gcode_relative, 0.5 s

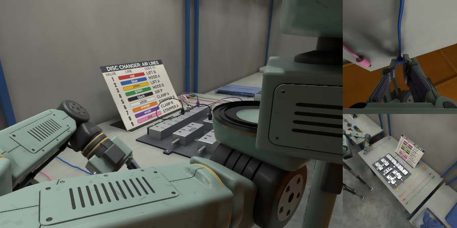R 441 -39 37, -73 -11 -68, -18 -92 34, 15. Base. Camera 219 313 362, 40 -87 -31, -91 -41 -2

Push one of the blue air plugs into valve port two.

G91 G1 X27.4 Y-24.1 Z43.8 A-0.5 B-1.1 C-3.7 S0.0
